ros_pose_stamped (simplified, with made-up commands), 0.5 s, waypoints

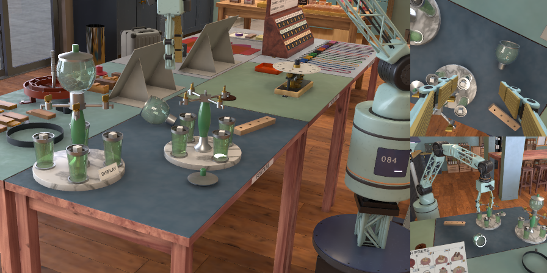R 326 -846 288, 2 6 -100, -100 6 -2, 105. Camera 2210 -548 738, -93 -9 -36, -11 99 5
pose: {position: {x: 0.3256, y: -0.8464, z: 0.2883}, orientation: {x: -0.684, y: 0.729, z: 0.015, w: 0.028}}
gripper: {position: 0.1050}

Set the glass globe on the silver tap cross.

pose: {position: {x: 0.2348, y: -0.9399, z: 0.2394}, orientation: {x: -0.672, y: 0.732, z: 0.071, w: 0.084}}
gripper: {position: 0.1407}
